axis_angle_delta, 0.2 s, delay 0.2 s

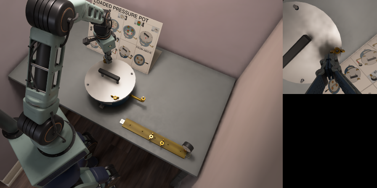R 425 237 155, 0 0 -100, 8 100 0, 0. Camera 124 -408 1072, 30 37 -88, 78 -62 0

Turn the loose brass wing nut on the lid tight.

position: -1.9 1.3 1.6; rotation: -0.89 0.45 0.08 0.5; gripper: 3.2
